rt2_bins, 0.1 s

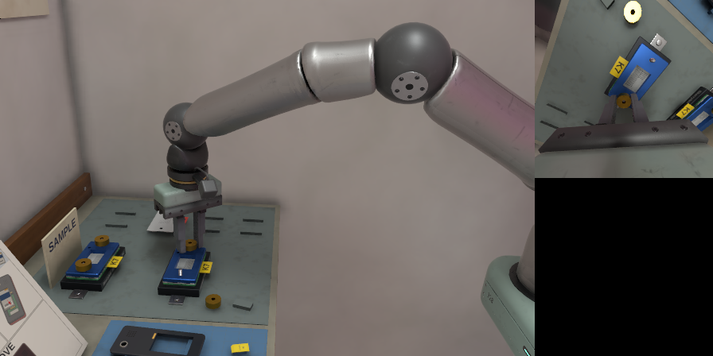R 680 -76 907, 1 0 -100, 79 62 1, 24. Base. Camera 523 627 1337, 2 -92 -38, -100 -4 4

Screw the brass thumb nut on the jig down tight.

0 128 128 128 128 128 83 221 128 128 128
